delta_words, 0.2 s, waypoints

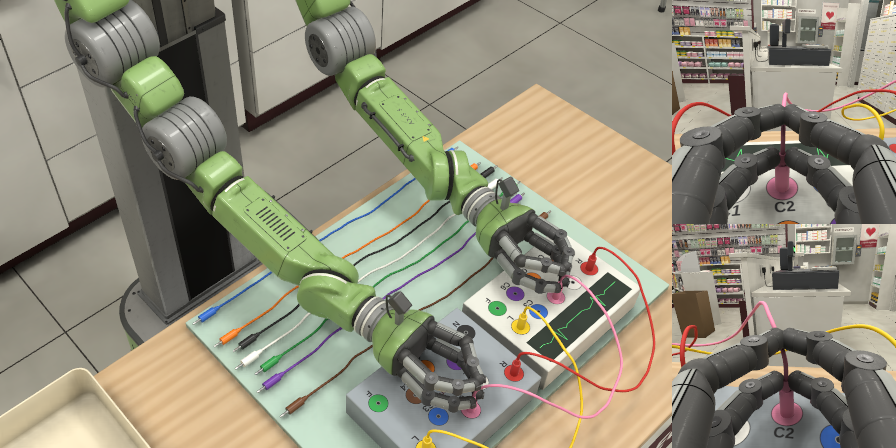R 166 970 580, 75 -1 -66, -66 1 -75, 0, tips 19 -5 145, 18 5 145, -18 10 147, -18 -7 147. L 311 972 767, 58 -1 -82, -82 0 -58, 0, tips 18 5 145, 18 -5 145, -18 -9 146, -18 8 146. Base. Camera 1082, -1 75 67, 100 1 0

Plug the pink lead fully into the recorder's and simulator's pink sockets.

R right 1 down 2 near 1 tipaway 0 open 11t500489501i500511501m500506500r500491500 L right 1 down 2 tipaway 0 open 11t500511501i500490501m500493500r500508500 B500500500
